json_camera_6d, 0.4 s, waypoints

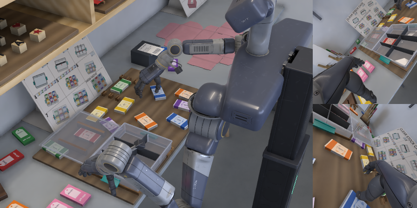R -35 -52 1887, -8 73 68, -91 23 -35, 64, tips 15 8 124, 24 86 126, 7 86 125, -10 40 66, -21 39 59. L -168 242 1334, 0 78 62, 64 48 -60, 96, tips 15 12 123, 21 -106 124, 4 -106 125, -13 -107 122, -28 -104 102. Base. Camera 1188, 0 -79 -62
{"right": {"position": [-0.035, -0.052, 1.887], "rotation": [0.414, 0.644, -0.643, -0.907, 0.230, -0.354], "gripper": 0.064, "thumb": [0.015, 0.008, 0.124], "index": [0.024, 0.086, 0.126], "middle": [0.007, 0.086, 0.125], "ring": [-0.010, 0.040, 0.066], "little": [-0.021, 0.039, 0.059]}, "left": {"position": [-0.168, 0.242, 1.334], "rotation": [0.765, -0.398, 0.507, 0.644, 0.476, -0.599], "gripper": 0.096, "thumb": [0.015, 0.012, 0.123], "index": [0.021, -0.106, 0.124], "middle": [0.004, -0.106, 0.125], "ring": [-0.013, -0.107, 0.122], "little": [-0.028, -0.104, 0.102]}, "base": [0.000, 0.000, 0.000]}

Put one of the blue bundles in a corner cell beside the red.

{"right": {"position": [0.000, -0.096, 1.969], "rotation": [0.255, 0.598, -0.760, -0.967, 0.163, -0.196], "gripper": 0.064, "thumb": [0.015, 0.008, 0.124], "index": [0.024, 0.087, 0.126], "middle": [0.007, 0.086, 0.125], "ring": [-0.010, 0.040, 0.066], "little": [-0.021, 0.039, 0.059]}, "left": {"position": [-0.168, 0.242, 1.334], "rotation": [0.765, -0.398, 0.507, 0.644, 0.476, -0.599], "gripper": 0.096, "thumb": [0.015, 0.012, 0.123], "index": [0.021, -0.106, 0.124], "middle": [0.004, -0.106, 0.125], "ring": [-0.013, -0.107, 0.122], "little": [-0.028, -0.104, 0.102]}, "base": [0.000, 0.000, 0.000]}
